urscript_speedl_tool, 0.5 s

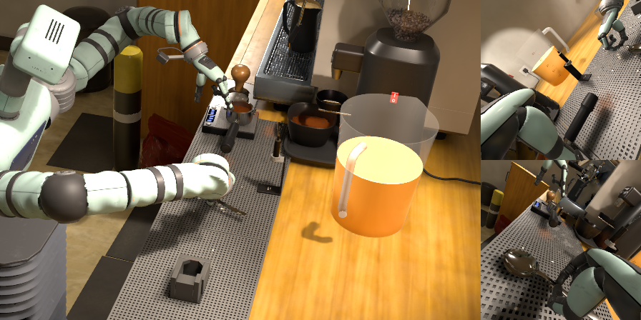R 42 1021 1382, -12 96 25, 55 -15 82, 0, tips 15 30 90, 16 43 91, 6 38 54. L 24 933 1661, 15 98 -9, -84 17 51, 60, tips 13 10 103, 13 -87 104, 5 -37 62. Camera 1050, 5 55 83, 100 -9 0

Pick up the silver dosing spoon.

speedl(in_tool([0.019, 0.009, -0.001, 0.26, 0.16, -0.60]), a=5) # right
rq_move(255) # right
set_thumb([0.000, 0.000, 0.000]) # right
set_index([0.000, 0.000, 0.000]) # right
set_middle([0.000, 0.000, 0.000]) # right
speedl(in_tool([0.000, 0.000, 0.000, 0.00, 0.00, 0.00]), a=5) # left
rq_move(66) # left
set_thumb([0.000, 0.000, 0.000]) # left
set_index([0.000, 0.000, 0.000]) # left
set_middle([0.000, 0.000, 0.000]) # left
